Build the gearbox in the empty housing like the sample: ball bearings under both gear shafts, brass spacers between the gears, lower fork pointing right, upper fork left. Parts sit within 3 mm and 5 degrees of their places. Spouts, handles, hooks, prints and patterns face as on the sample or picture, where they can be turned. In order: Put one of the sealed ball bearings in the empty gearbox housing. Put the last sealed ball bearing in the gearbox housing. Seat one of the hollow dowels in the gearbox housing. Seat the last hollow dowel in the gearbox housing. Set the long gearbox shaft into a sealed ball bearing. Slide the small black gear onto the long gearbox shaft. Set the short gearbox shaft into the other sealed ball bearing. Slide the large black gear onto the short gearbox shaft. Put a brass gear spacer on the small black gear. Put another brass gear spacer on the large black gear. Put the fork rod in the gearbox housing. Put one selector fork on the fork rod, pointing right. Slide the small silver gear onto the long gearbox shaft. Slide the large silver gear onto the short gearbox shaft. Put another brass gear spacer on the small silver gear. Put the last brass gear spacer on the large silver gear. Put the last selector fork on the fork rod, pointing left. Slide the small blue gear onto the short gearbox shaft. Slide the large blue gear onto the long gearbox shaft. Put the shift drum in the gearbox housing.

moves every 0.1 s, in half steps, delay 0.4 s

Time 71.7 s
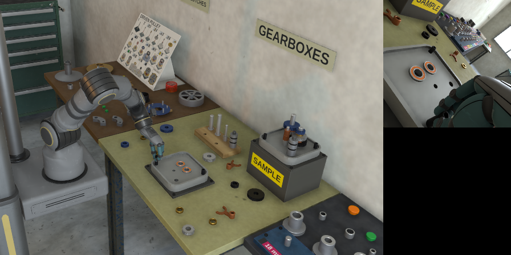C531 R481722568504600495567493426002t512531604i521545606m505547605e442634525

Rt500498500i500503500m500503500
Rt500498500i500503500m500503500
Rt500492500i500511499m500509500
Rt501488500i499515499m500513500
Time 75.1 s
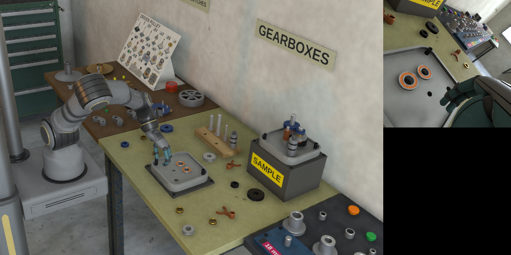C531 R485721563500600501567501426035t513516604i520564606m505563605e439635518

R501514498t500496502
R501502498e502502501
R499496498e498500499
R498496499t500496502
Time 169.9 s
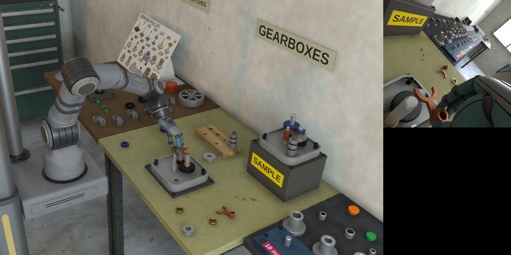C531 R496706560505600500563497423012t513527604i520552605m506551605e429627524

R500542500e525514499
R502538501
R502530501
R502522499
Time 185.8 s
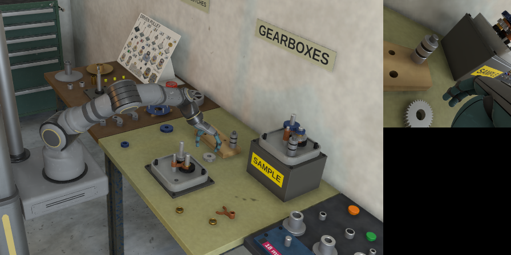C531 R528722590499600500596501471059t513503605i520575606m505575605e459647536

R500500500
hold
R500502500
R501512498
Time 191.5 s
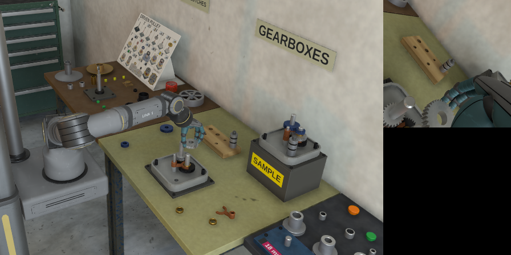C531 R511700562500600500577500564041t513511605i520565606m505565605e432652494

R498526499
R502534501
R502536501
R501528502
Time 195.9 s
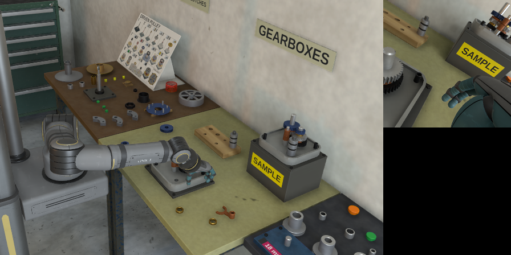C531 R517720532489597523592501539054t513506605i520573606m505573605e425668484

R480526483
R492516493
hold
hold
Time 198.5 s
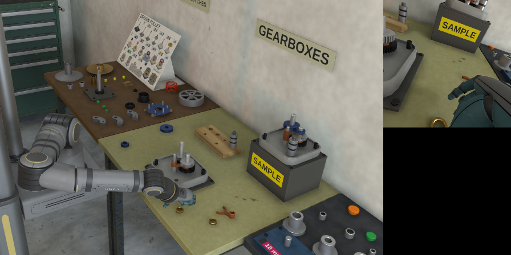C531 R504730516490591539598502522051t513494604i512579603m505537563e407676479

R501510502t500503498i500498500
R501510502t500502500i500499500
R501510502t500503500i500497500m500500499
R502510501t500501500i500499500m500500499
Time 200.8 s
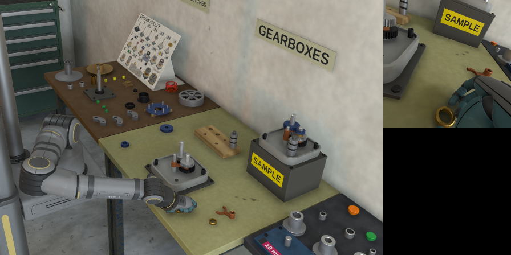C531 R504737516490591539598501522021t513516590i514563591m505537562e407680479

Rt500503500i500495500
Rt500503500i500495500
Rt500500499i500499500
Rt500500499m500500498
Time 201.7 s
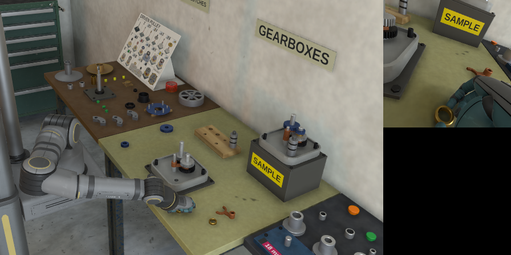C531 R504737516490591539598502522014t514520590i515555591m505537562e408680479

R500480506
R502474509
R502462520
R502450534
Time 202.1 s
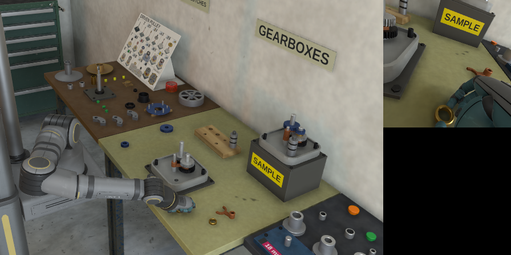C531 R504737515490591539598502522012t514521590i514555591m505537558e407680479

R503436559e508458507
R504432583e516450509
R505428602e525442514
R506426611e532434520
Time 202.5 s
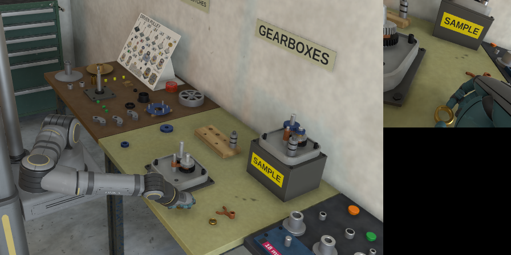C531 R504733517490591539598502521012t514521591i514556592m505537558e407677479

R505426614e536432526
R505428616e539434531
R505428614
R504430612
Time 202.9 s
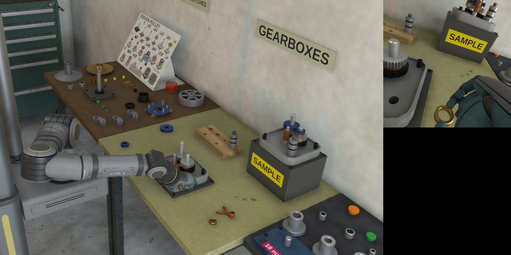C531 R504722529490592539598502521012t514521591i514556592m505537558e410669481

R505438602
R503452589
R504476564
R502496542
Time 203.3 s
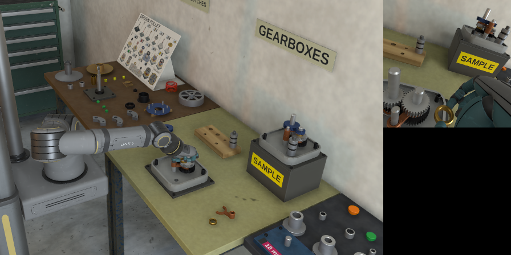C531 R505709549490592539598502521012t514521591i514556592m505537558e417657486

R502506520
R502506509
hold
hold
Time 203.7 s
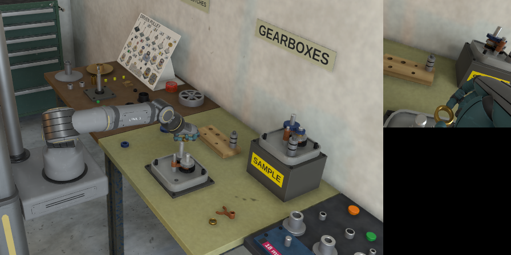C531 R505700566490592539598502522012t514521591i514556592m505537558e423647493

hold
hold
R489502509502500499500
R480506517503500497500
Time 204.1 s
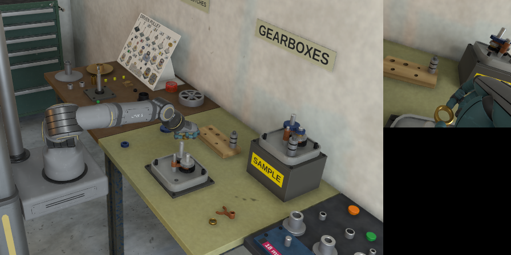C531 R506701568490591539598502521012t514521591i514556592m505537558e424646495

R481512515503500497500
R489516509
R498520501
R500520500
R502520501
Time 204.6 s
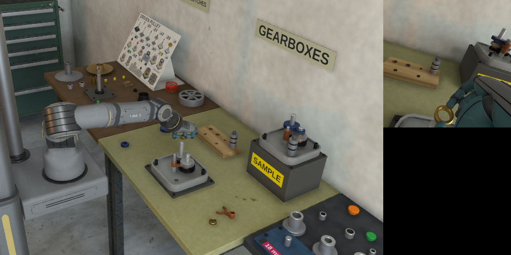C531 R503701570491591540598500521012t514521591i514556592m505537558e423645495

R502518501
R502524501
R502532501e510502501
R502544501e513502504
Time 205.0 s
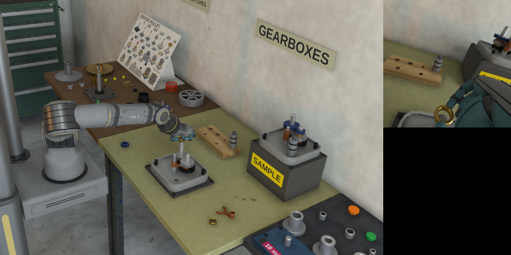C531 R503705570491591541598500521012t514521591i514556592m505537558e422644495

R500552500
R500552500
R502546501
R502534501
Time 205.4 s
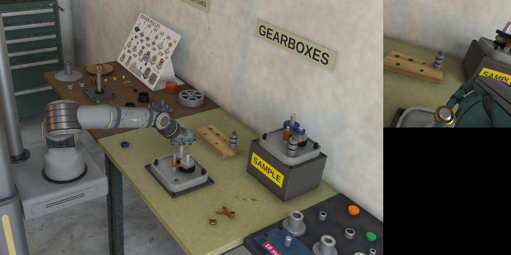C531 R503709570491591541598500522012t514521591i514556592m505537558e424644496

R502524501
R500512500
hold
hold
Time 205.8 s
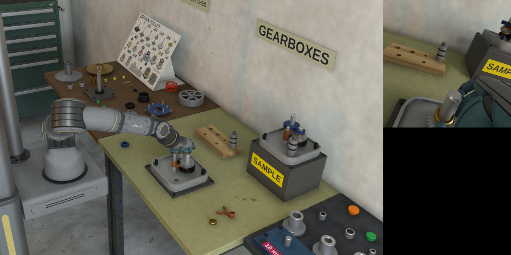C531 R503718570491591541598500522012t514521591i514556592m505537558e426644498

hold
Rt499500500i500498499
Rt500500501i500499500
Rt500499500i500501500
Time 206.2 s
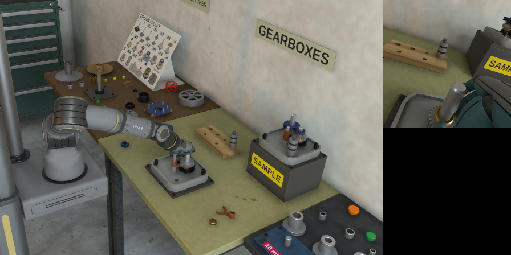C531 R503720570491591541598500522012t514521591i514556592m505537558e428643499

Rt500498500i500502500
Rt500497500i500503500
Rt500497500i500503500
Rt499494500i499506500m500500502
Rt499494499m500500503
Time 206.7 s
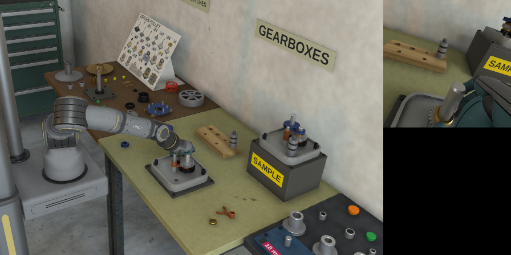C531 R503720570491591541598500521014t514520591i514557592m505537558e428643499

Rt499497499m500500504
Rt500501500
R501494502
R501480502t500501500
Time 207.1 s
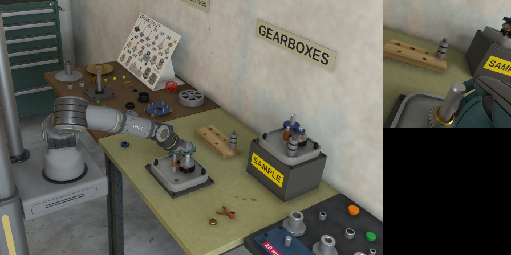C531 R503720570491591541598500521021t514516591i514561592m505537559e428643499

R502460499
R503438497
R508436481
R519450458
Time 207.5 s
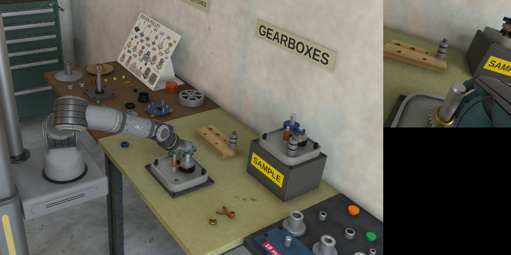C531 R503720570491591541598500521023t514515591i513564592m505537562e428643499

R530480430e485558454
R541506406e492570452
R547524393e495576455
R549534387499500502500e498572464
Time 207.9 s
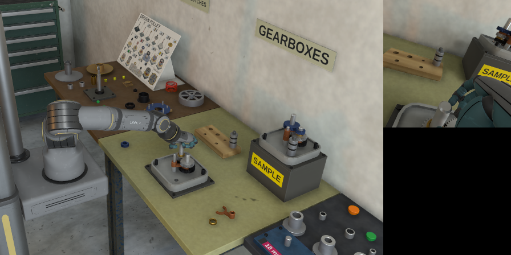C531 R503710569491591540598500521023t513515590i513564592m505537562e424644496

R549538385e502570471
R547538385498500501500e506564479
R549536385e511560485
R549536387e514556489
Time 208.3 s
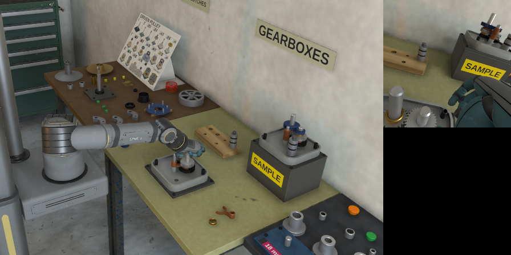C531 R510711552491591541598500522023t513515590i513564592m505537562e422655488

R549534387e523556494
R548534389498500501500e529552500
R544536394e532544505
R540536408e539542510
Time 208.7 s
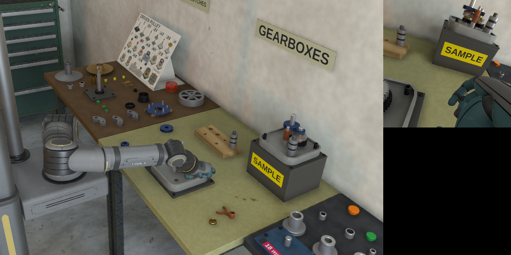C531 R519717532490591540598501522023t513515590i513564592m505537562e423668484

R530536428
R520536454
R511528476498502501500
R504516493
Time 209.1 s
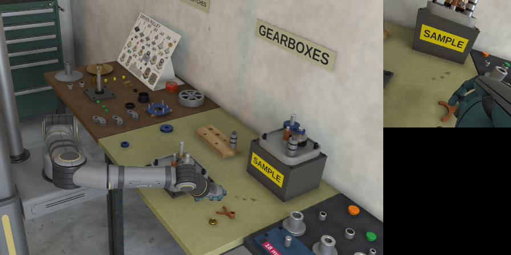C531 R527723512490591540598501522023t513515590i513564592m505537562e428677483

hold
hold
hold
R502512501
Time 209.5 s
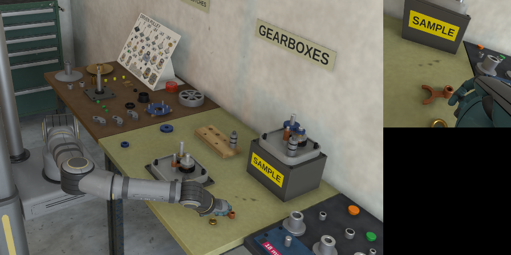C531 R530729504489591540598502522023t513515590i513564592m505537562e432683485

R502524501
R501534502
R501532502
R501526502
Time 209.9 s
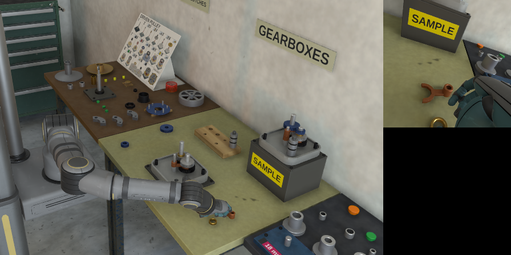C531 R530730504489591539598502521023t513515590i513564592m505537562e432683485

R502520501
R500514500
hold
R499506502
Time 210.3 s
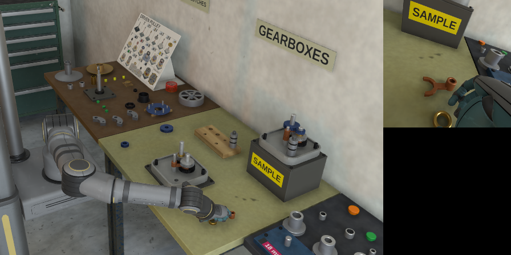C531 R530735504489591539598502521023t513515590i513564592m505537562e433685485

R499506502
hold
R499506502
hold
hold
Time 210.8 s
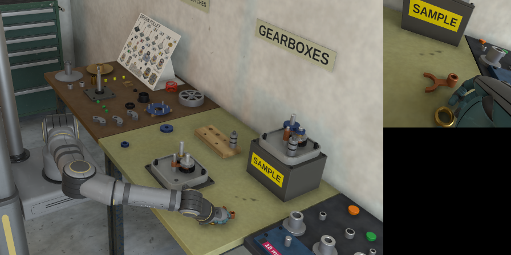C531 R531737504490591539598502521023t513515590i514564591m505537562e433686485

Rt500504500i500495500
hold
Ri500496501
Ri500496501
Rt500503501i500496501
Ri500496501
Rt500504500i500496500
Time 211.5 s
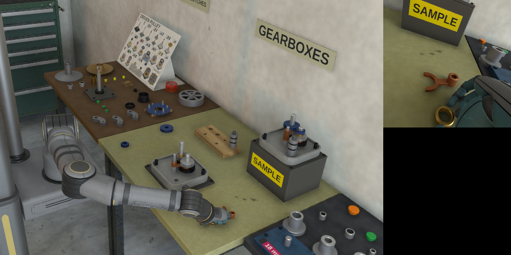C531 R531737504490591539598502521018t514517590i514560591m505537562e433686485

Rt500499500i500499500
Rt500501499i500499499m500500499
Rm500500497
Rt500502500i500498500
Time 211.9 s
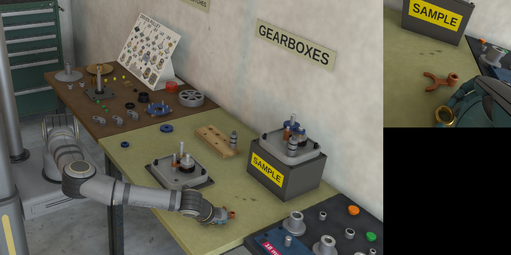C531 R530737504490591539598502521014t514520591i514556591m505537562e433686485

Rm500500497
R499500502
R499494502
R499486504
R500478508
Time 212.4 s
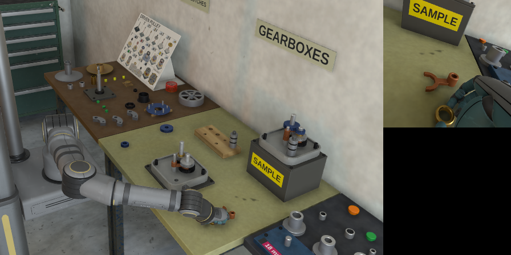C531 R530737504490591539598502521013t514521590i515555591m505537559e433686485

R495468515
R491456529500498500500
R483446549500496500500e477472493
R473442575500494500500e473464492
R465442596500490500500e477464493
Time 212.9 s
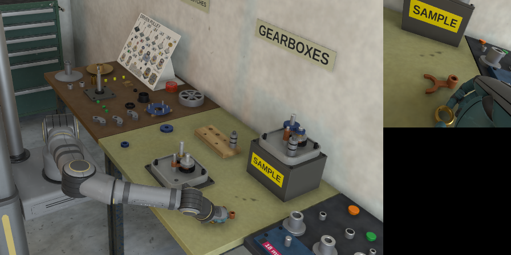C531 R530736504489591539598502521013t514521591i514556592m505537558e433685485

R461442609502488501500
R459444615502484501500
R458444617502480501500
R458442619500476500500e503466509
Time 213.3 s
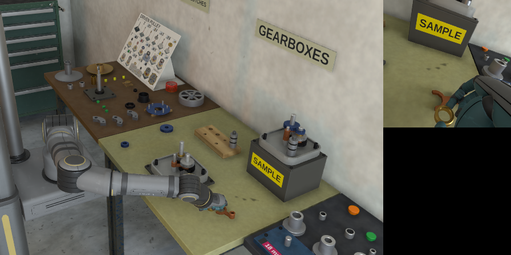C531 R528727512489592539597502523013t514521591i514556592m505537558e430680484

R458444617500472500500
R462448612500472500500
R466456600502472501500
R472472579502478501500
